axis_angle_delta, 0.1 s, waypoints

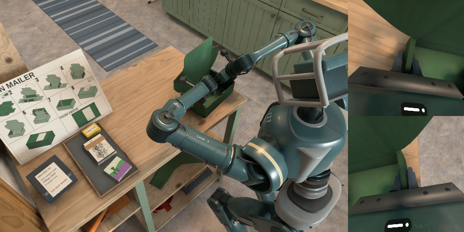R 499 -113 874, 59 6 -80, 12 -99 1, 12. L 477 96 869, 47 3 -88, 10 -100 1, 19. Base. Camera -89 662 1761, 48 -41 -77, -67 -75 -2

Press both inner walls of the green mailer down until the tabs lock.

right position: -0.1 0.0 -0.7; rotation: -0.43 -0.87 -0.24 0.9
left position: -0.1 -0.1 0.4; rotation: 0.29 -0.96 0.00 3.5
base: 0.0 0.0 0.0
